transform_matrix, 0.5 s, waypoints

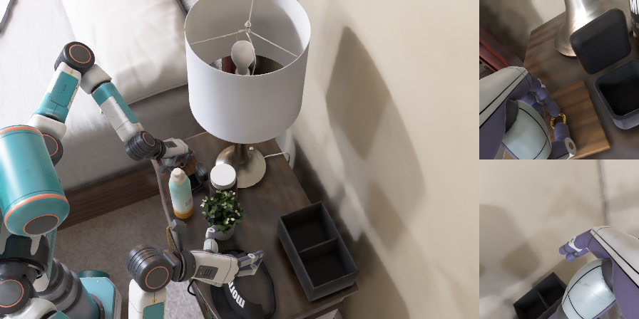R 578 -133 488, 39 72 -57, 84 -53 -9, 93, tips 15 -10 122, 23 103 119, 6 105 123, -9 32 78, -19 32 71. L 415 354 1, 9 -9 -99, -77 -63 -2, 0, tips 18 -34 103, 19 -61 104, 6 -34 82, -9 -30 74, -17 -31 66. Camera 559 -612 1630, 2 52 -86, 100 -3 1
right matrix: 0.373 0.841 0.392 0.578 0.443 -0.533 0.721 -0.133 0.815 -0.095 -0.571 0.488; gripper: 0.093; thumb: 0.015 -0.010 0.122; index: 0.023 0.103 0.119; middle: 0.006 0.105 0.123; ring: -0.009 0.032 0.078; little: -0.019 0.032 0.071
left matrix: 0.628 -0.773 0.092 0.415 -0.768 -0.635 -0.087 0.354 0.126 -0.016 -0.992 0.001; gripper: 0.000; thumb: 0.018 -0.034 0.103; index: 0.019 -0.061 0.104; middle: 0.006 -0.034 0.082; ring: -0.009 -0.030 0.074; little: -0.017 -0.031 0.066

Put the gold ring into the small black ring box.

right matrix: 0.373 0.840 0.394 0.579 0.442 -0.534 0.720 -0.133 0.816 -0.094 -0.571 0.488; ring: -0.009 0.031 0.078; little: -0.018 0.033 0.071
left matrix: 0.629 -0.772 0.092 0.418 -0.767 -0.636 -0.086 0.356 0.125 -0.017 -0.992 0.023; thumb: 0.018 -0.038 0.101; index: 0.020 -0.053 0.101; middle: 0.007 -0.031 0.075; ring: -0.009 -0.028 0.067; little: -0.017 -0.031 0.058
